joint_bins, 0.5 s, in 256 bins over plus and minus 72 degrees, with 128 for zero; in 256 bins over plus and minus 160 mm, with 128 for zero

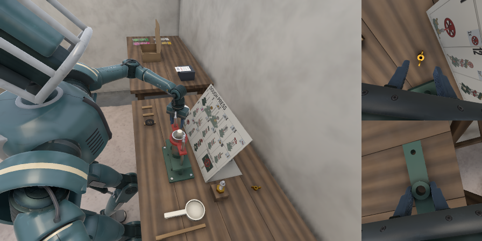R joints 66 61 -79 74 -105 57 18, 570 -444 51, 36 -1 -93, -4 -100 -1, 34. L joints 74 48 -85 99 -102 84 99, 467 229 79, 0 -1 -100, 75 -67 0, 50. Torso joints 326. Base. Camera 260 -451 749, 24 70 -67, 96 -27 5

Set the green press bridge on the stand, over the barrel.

145 133 130 158 136 153 116 0 128 128 128 128 128 128 128 115 128 128 128 128
